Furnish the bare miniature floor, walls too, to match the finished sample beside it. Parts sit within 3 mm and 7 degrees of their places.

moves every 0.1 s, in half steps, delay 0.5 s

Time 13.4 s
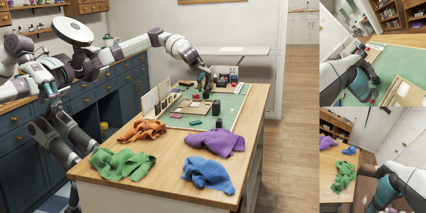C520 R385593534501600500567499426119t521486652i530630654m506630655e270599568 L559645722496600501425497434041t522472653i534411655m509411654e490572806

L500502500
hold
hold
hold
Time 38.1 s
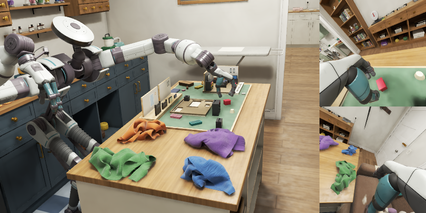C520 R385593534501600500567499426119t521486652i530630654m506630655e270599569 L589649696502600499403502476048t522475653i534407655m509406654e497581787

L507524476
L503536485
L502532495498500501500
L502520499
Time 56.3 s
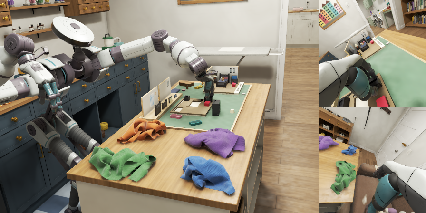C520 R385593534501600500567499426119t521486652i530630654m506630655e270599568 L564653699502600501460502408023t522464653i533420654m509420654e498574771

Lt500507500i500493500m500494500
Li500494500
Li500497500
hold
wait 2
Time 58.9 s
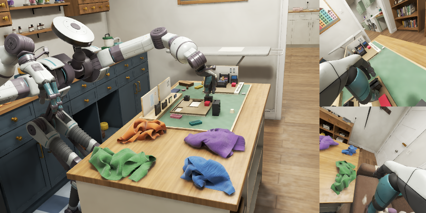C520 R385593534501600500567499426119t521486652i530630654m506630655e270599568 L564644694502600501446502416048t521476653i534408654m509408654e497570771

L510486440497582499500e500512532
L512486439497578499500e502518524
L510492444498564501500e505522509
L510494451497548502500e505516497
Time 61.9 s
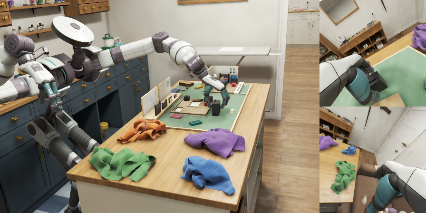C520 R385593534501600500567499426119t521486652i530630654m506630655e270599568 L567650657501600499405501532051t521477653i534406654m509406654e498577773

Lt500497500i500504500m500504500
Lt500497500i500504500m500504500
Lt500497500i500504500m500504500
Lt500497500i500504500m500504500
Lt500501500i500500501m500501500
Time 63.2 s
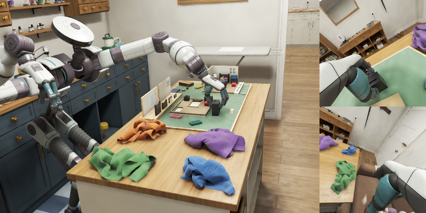C520 R385593534501600500567499426119t521486652i530630654m506630655e270599568 L567650657501600499405501532032t522468653i533415654m509415654e498577773

L383484537501504490500e481470568
L372490541503506489500e481478568
L370496542503506489500e481482561
L380494539501506490500e482484554
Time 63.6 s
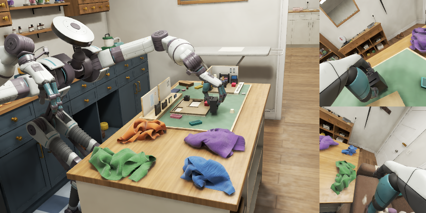C520 R385593534501600500567499426119t521486652i530630654m506630655e270599568 L563645659503600498406503533031t522467653i533415654m509415654e498575776

L393496534502506492500e489504543
L414498530e497524531
L433506524503502498500
L453510515502502499500
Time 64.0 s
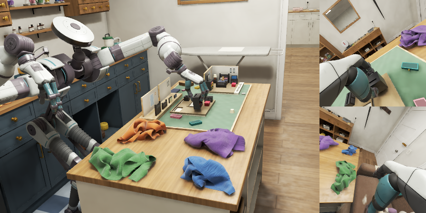C520 R384593534501600500567499426119t521486652i530630654m506630655e270599568 L539642667511599499408511537031t521467653i533415654m509416654e494569789

L474512507
L492508502
L498506501
hold
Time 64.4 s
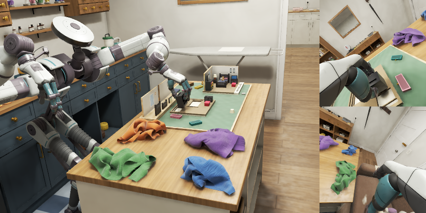C520 R384593534501600500567499426119t521486652i530630654m506630655e270599568 L518641674517599499410516540031t521467653i533416654m509416654e491569799

hold
hold
L499510498502500499500
L499518498503500498500
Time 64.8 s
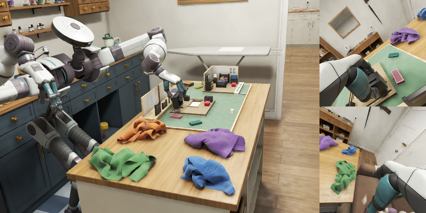C520 R385593534501600500567499426119t521486652i530630654m506630655e270599568 L514643675518598499410517541031t521467653i533416654m509416654e491571801

L499520498
L499512498
L495506498
L492504498
L497504499499498507500
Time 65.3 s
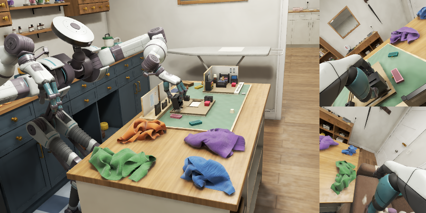C520 R384593534501600500567499426119t521486652i530630654m506630655e270599568 L513645675518598500410516541031t521467653i533416654m509416654e492572801

L504506500501498513500e499500503
L510510501501500518500
L512510500499500519500
L513510502498500517500
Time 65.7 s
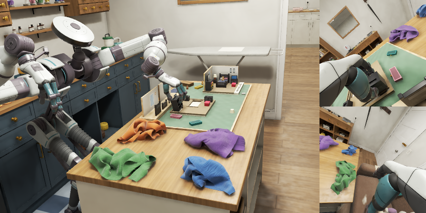C520 R385593534501600500567499426119t521486652i530630654m506630655e270599568 L513647675518598501410516541031t522467653i533415654m509416654e492573799

L511508503499500514500m499509497
hold
L503504501500500504500
Le499496498
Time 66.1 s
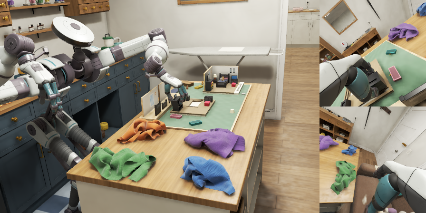C520 R385593534501600500567499426119t521486652i530630654m506630655e270599568 L514648675509600501409508540031t521467653i533415654m509416654e492573799

hold
hold
Lt501489498i500506499m500507498
Lt500496499i500502499m500502499
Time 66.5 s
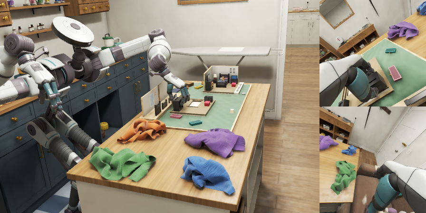C520 R384593534501600500567499426119t521486652i530630654m506630655e270599568 L515649675501600500408501540031t521467652i533415654m509416654e492575801

Lt500501500i500499500m500499500
hold
Lt500501500i500499500m500499500
Lt500501500i500499500
Lt500503500i500497500m500497500
Lt500508500i500493500m500493500
Lt500511500i500490500m500490500
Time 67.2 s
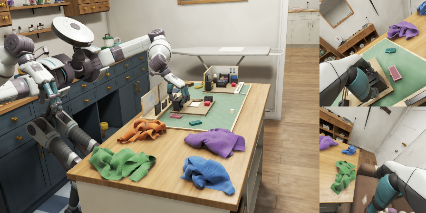C520 R384593534501600500567499426119t521486652i530630654m506630655e270599568 L515649675500600500408500540033t521468653i534414654m509415654e492574801

Lt500513500i500489500m500489500
Lt500512500i500489500m500489500
Lt500512500i500489500m500489500
Lt500512500i500489500m500489500
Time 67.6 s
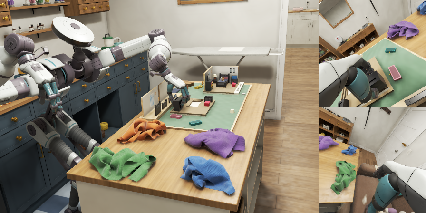C520 R385593534501600500567499426119t521486652i530630654m506630655e270599568 L515650675500600500408500540038t521470653i534412654m509412654e492574801

Lt500512500i500489500m500489500
Lt500512500i500489500m500489500
Lt500512500i500490500m500489500
Lt500512500i500490500m500489500
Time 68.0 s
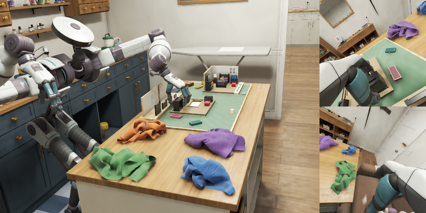C520 R385593534501600500567499426119t521486652i530630654m506630655e270599568 L515649675501600500408500540066t521484653i534398654m509399654e492574801

Li500492500m500491500
hold
Lm500498500
hold
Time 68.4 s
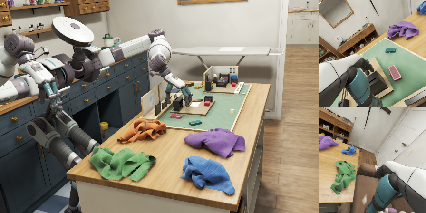C520 R385593534501600500567499426119t521486652i530630654m506630655e270599568 L515649675501600500408500540094t521499653i534384655m509385655e492574801

hold
hold
L500498500
L500494500
L500476500
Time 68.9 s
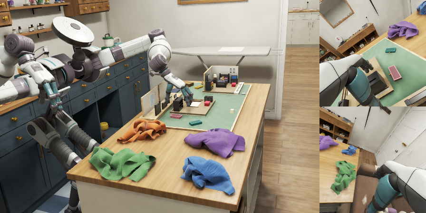C520 R385593534501600500567499426119t521486652i530630654m506630655e270599568 L515649675501600500408500540115t521509653i534374654m509374655e492574801

L499460503
L502454515e487478518
L505460534500502500500
L514476566500504500500
L520496598500506500500e461522599
L525508623500508500500
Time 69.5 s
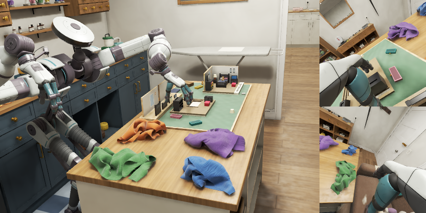C520 R385593534501600500567499426119t521486652i530630654m506630655e270599568 L515646675501600500408501540115t521509653i534374655m509374655e492574801

L525510632500510500500e439566632
L525512635500512500500
L526512637500512500500
L525510635500512500500
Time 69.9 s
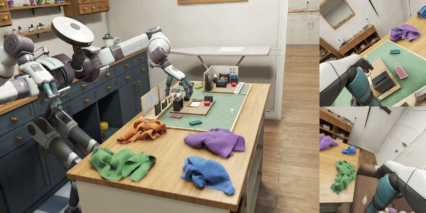C520 R384593534501600500567499426119t521486652i530630654m506630655e270599568 L517639685501600500409501542115t521509653i534374655m509374655e488572810

L526510634501512502500
L526510634501512502500
L526512634500512500500
L526510634500512500500
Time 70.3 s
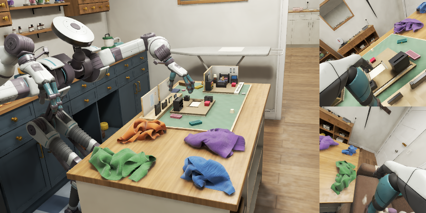C520 R385593534501600500567499426119t521486652i530630654m506630655e270599568 L523642713502600500413501549115t521509653i534374655m509374655e476583836

L526512634502514499500
L526512634502514499500
Re499500498 L526510634502512499500e431534536
L528510633501510502500e440532529
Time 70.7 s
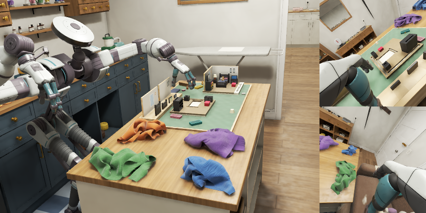C520 R385593534501600500567499426119t521486652i530630654m506630655e270599568 L528644741501600500418501557115t521509653i534374655m509374655e457595858

L527510631501510502500e450532521
L525512628500510500500
L524510622502510499500
L520510601
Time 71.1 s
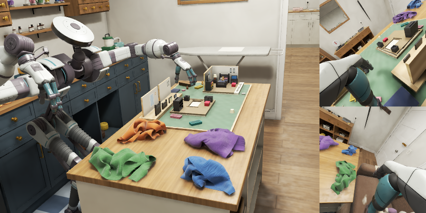C520 R385593534501600500567499426119t521486652i530630654m506630655e270599568 L534646770502600500424502564115t521509653i534374655m509374655e438603870

L516510574503504501500
L510512543
L505510518
L501506506
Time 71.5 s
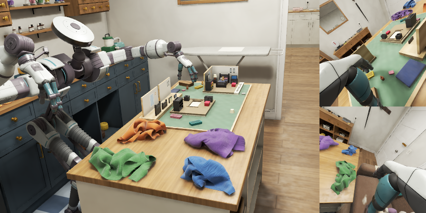C520 R385593534501600500567499426119t521486652i530630654m506630655e270599569 L540648797502600499429502570115t521509653i534374655m509374655e427610875

L501504502
L500502500500500500500
hold
hold
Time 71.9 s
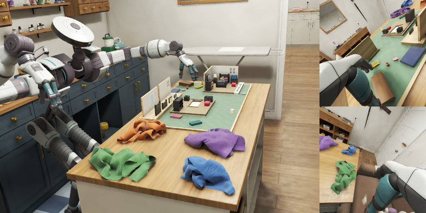C520 R385593534501600500567499426119t521486652i530630654m506630655e270599569 L543650811502600500431501572115t521509653i534374655m509374655e423611877

L486518492498500501500
L475534484
L479532487498500501500
L493518495
L499510498
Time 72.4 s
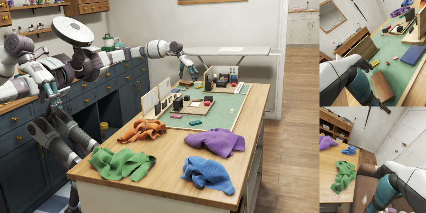C520 R385593534501600500567499426119t521486652i530630654m506630655e270599569 L543651811502600500431501572115t521509653i534374655m509374655e423611877

L500506500
hold
hold
hold
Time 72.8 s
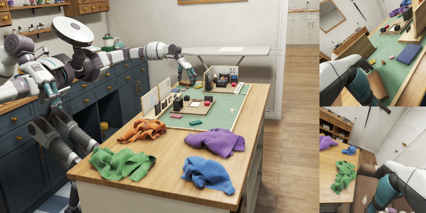C520 R385593534501600500567499426119t521486652i530630654m506630655e270599569 L539656809501600499431501572115t521509653i534374655m509374655e420611878

Lt500495501i500504500m500503500
Lt500493501i500505500m500505500
Li500505500
Lt500496500i500505500m500505500
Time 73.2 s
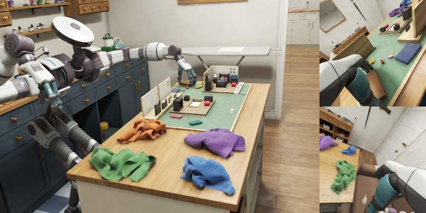C520 R385593534501600500567499426119t521486652i530630654m506630655e270599569 L539657809501600499431502572115t521509653i534374655m509374655e420611878

Lt500497500i500505500m500505500
Li500505500m500505500
Lt500500499i500499500m500505500
Lt500502500i500499500m500505500
Lt500497500i500502500m500501500
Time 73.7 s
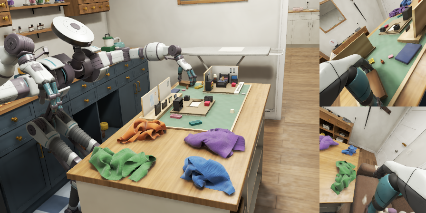C520 R385593534501600500567499426119t521486652i530630654m506630655e270599569 L539657809501600499431502572103t521503654i534380655m509379655e420611878

Lt500488502i500507501m500503500
Lt501480502i500510501m500505500
Lm500508500
L500488496t501483501i499510501
L500468491500496500500m500509500
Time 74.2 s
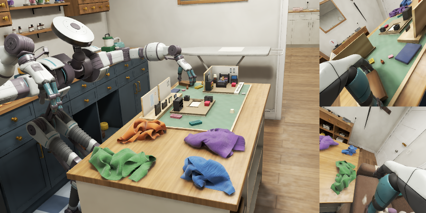C520 R385593534501600500567499426119t521486652i530630654m506630655e270599569 L539658809501600499431502572099t521503653i534382655m509385655e420611878

L501452470500488500500t500483501
L501448436502476499500
L503458407503462498500
L502474389503452496500
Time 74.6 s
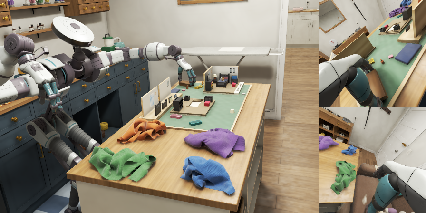C520 R385593534501600500567499426119t521486652i530630654m506630655e270599569 L539657809501600499431502572095t521500654i534385655m509384655e420611878

L504486383503448496500
L504490383503446496500
L504494388503442496500
L504494388503440496500
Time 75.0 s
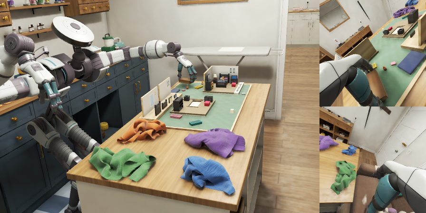C520 R385593534501600499567499426119t521486652i530630654m506630655e270599569 L539649802501600499425502566095t521500654i534385655m509385655e423609877

Re501500502 L504492388503438498500e621456417
L506492387503436498500
L507490389503434498500
L505494390504436500500
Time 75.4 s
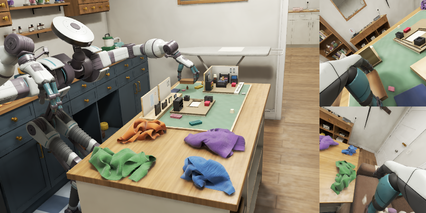C520 R384593534501600499567499426119t521486652i530630654m506630655e270599568 L540645779503600502406502534095t521500654i534385655m509385655e436604872

L505494390507436501500
L504494388506438503500e607466338
Re500502500 L505492385506438503500e594468331
L506494382505440502500e575472330
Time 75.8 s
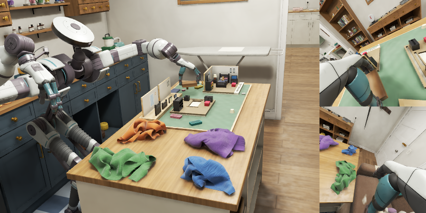C520 R385593534501600499567499426119t521486652i530630654m506630655e270599568 L541643756503600504401503489095t521500654i534385655m509385655e460595855

L505498381505444502500e556452325
L505502385504450503500e537436331
L503508395504456503500e521446349
L503520418503468501500e512470381
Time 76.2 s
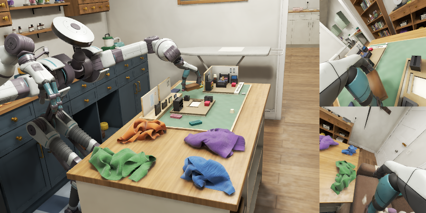C520 R385593534501600499567499426119t521486652i530630654m506630655e270599569 L541642733500600507416504446095t521500654i534385655m509385655e484587825

L502536446503480501500e504482417
L502536471500490500500e501488452
L500522488e498486476
L499512498e496484493
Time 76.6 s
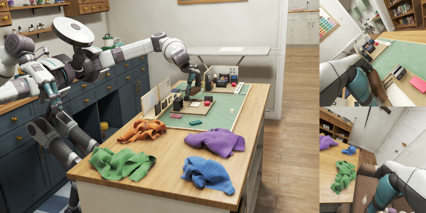C520 R385593534501600499567499426119t521486652i530630654m506630655e271600568 L542642708496600509445505417095t521500654i534385655m509385655e496578790

Le495480496
L501502502
hold
L500502500
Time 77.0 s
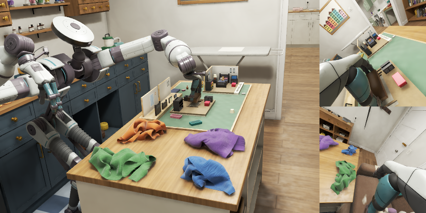C520 R385593534501600500567499426119t521486652i530630654m506630655e270599568 L542648695493599509460506408095t521500654i534385655m509385655e498573770

hold
hold
hold
hold
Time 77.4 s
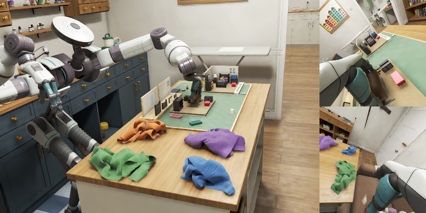C520 R384593534501600500567499426119t521486652i530630654m506630655e270599569 L542649695494599509460506408095t521500654i534385655m509385655e497570769

hold
hold
L502506499498498501500
L502512499
L502514499
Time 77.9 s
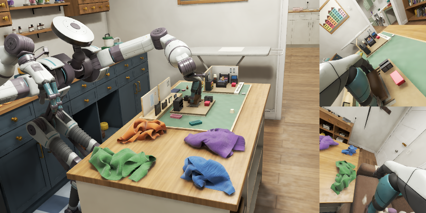C520 R385593534501600500567499426119t521486652i530630654m506630655e270599568 L542650695494599509460506409095t521500654i534385655m509385655e497570769

L502510499
L502506495
L502502492499500498500
L502504495495500496500
L497506499493500495500
L496508505492500493500
